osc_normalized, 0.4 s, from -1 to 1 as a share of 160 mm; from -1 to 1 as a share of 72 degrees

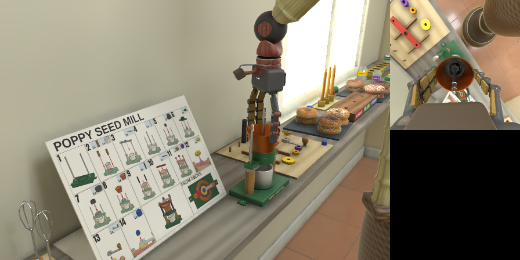R 256 410 186, 0 0 -100, -94 -35 0, 95. Base. Camera -717 544 564, 93 5 -36, 6 -100 -1

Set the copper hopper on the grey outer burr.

[0.002, 0.002, -0.003, 0.000, 0.000, 0.000, -0.60, 0.000, 0.000, 0.000]
